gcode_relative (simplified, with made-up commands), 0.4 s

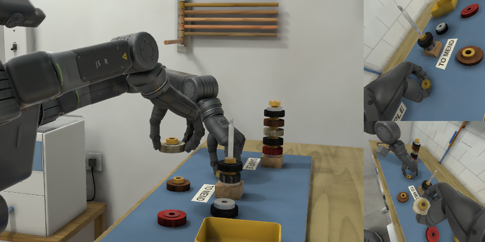R 490 30 1013, -17 21 -96, 78 62 0, 47, tips 15 15 124, 21 78 125, 4 77 126, -12 71 122, -27 73 109. L 554 245 897, 0 0 -100, -81 59 0, 21, tips 15 -29 124, 24 -65 125, 7 -64 125, -10 -43 56, -22 -42 51. Camera 766 -897 1233, -26 95 -18, 96 27 1

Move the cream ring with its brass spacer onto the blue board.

T1 G91 G1 X0.0 Y0.5 Z-86.5 A0.0 B0.0 C0.0 S32.0
T2 G91 G1 X0.0 Y-0.1 Z0.0 A0.0 B0.0 C0.0 S5.5
